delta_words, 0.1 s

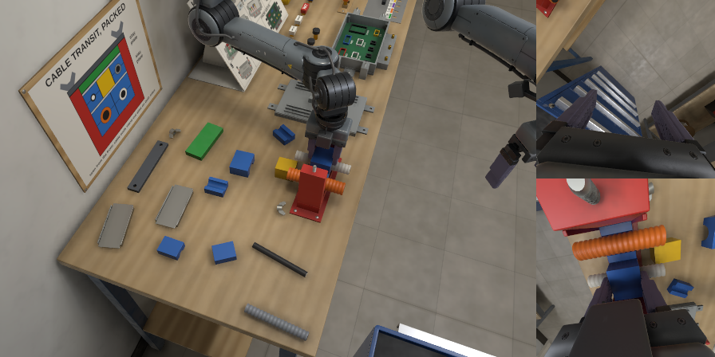R 137 803 642, 0 100 0, -94 0 34, 50. L 458 617 453, 0 100 0, 96 0 27, 94. Base. Camera 894, 0 81 58, 100 0 0

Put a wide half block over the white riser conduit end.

R right 1 down 1 away 1 tipaway 0 open 20 L right 0 B500500500
